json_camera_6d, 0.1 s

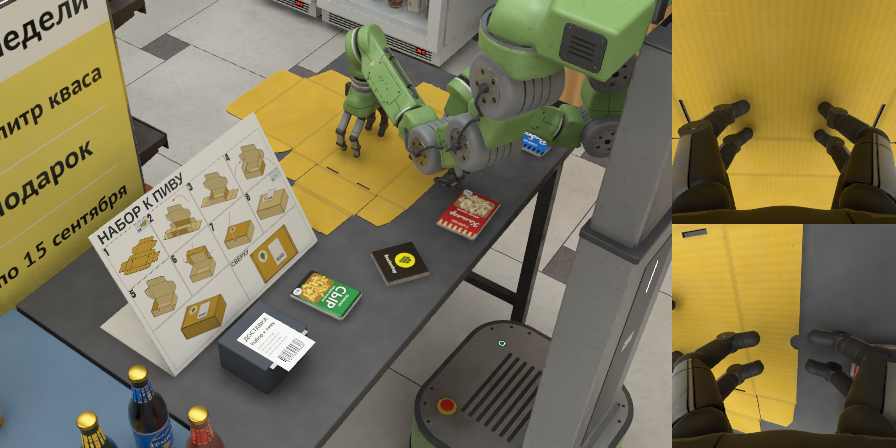R 215 -117 1945, -20 57 80, 76 60 -25, 46, tips 18 -31 131, 18 31 131, -18 31 131, -18 -31 130. L 61 -196 2032, -1 71 71, -62 55 -55, 75, tips 19 45 147, 18 -46 146, -18 -46 147, -18 46 146. Base. Camera 1298, 0 -71 -70
{"right": {"position": [0.215, -0.117, 1.945], "rotation": [0.621, -0.555, 0.554, 0.758, 0.604, -0.246], "gripper": 0.046, "thumb": [0.018, -0.031, 0.131], "index": [0.018, 0.031, 0.131], "middle": [-0.018, 0.031, 0.131], "ring": [-0.018, -0.031, 0.130]}, "left": {"position": [0.061, -0.196, 2.032], "rotation": [0.781, 0.448, -0.436, -0.625, 0.549, -0.555], "gripper": 0.075, "thumb": [0.019, 0.045, 0.147], "index": [0.018, -0.046, 0.146], "middle": [-0.018, -0.046, 0.147], "ring": [-0.018, 0.046, 0.146]}, "base": [0.000, 0.000, 0.000]}

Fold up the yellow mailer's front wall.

{"right": {"position": [0.213, -0.111, 1.951], "rotation": [0.621, -0.546, 0.562, 0.756, 0.606, -0.246], "gripper": 0.046, "thumb": [0.018, -0.031, 0.131], "index": [0.018, 0.032, 0.130], "middle": [-0.018, 0.031, 0.131], "ring": [-0.018, -0.032, 0.131]}, "left": {"position": [0.062, -0.184, 2.040], "rotation": [0.782, 0.438, -0.444, -0.624, 0.544, -0.561], "gripper": 0.075, "thumb": [0.019, 0.044, 0.147], "index": [0.018, -0.047, 0.148], "middle": [-0.018, -0.046, 0.147], "ring": [-0.018, 0.046, 0.148]}, "base": [0.000, 0.000, 0.000]}
